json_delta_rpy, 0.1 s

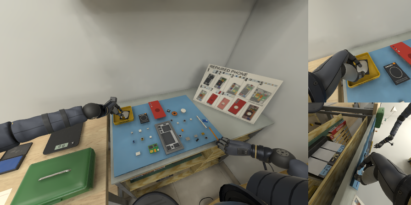R 308 -450 898, 83 -5 -56, 5 100 -1, 7, tips 15 31 125, 15 61 126, 6 44 75, -10 40 66, -22 39 60. L 607 76 959, 4 -47 -88, -100 -7 0, 6, tips 15 -32 125, 16 -62 126, 7 -44 74, -10 -40 66, -21 -39 59. Base. Camera 129 -20 1459, 71 -18 -68, -24 -97 0

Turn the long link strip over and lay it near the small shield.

{"right": {"position": {"x": -1.6, "y": 0.2, "z": 0.7}, "grip": 0.08, "thumb": {"thumb_x": 0.0, "thumb_y": 2.3, "thumb_z": 0.3}, "index": {"index_x": 0.9, "index_y": -3.4, "index_z": -0.6}}, "left": {"grip": 0.05}}
